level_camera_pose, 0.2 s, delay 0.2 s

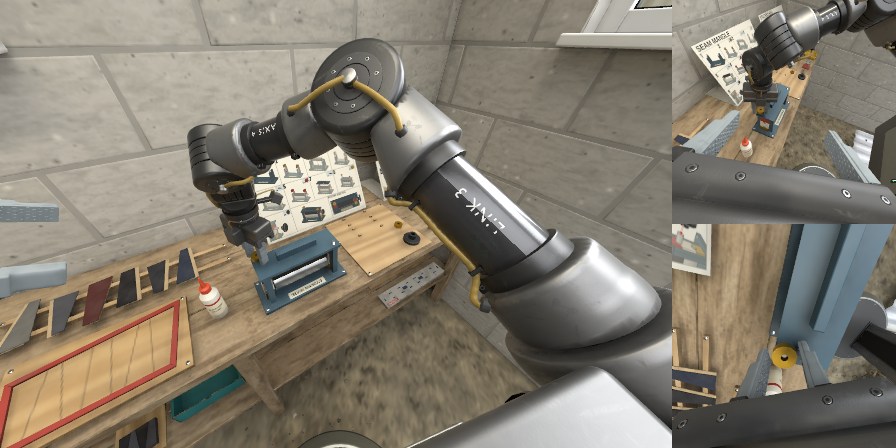R -196 419 374, 0 100 0, 86 0 -52, 37. L -297 160 164, 60 51 62, 71 3 -71, 110. Base. Head -17 40. Camera 1377, 0 65 76, 100 0 0
R451605344500600500586500448037 L426540291560551562571503429110 B500500500 E500500

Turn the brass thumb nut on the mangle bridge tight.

R451605344500600500593500537037 E499501
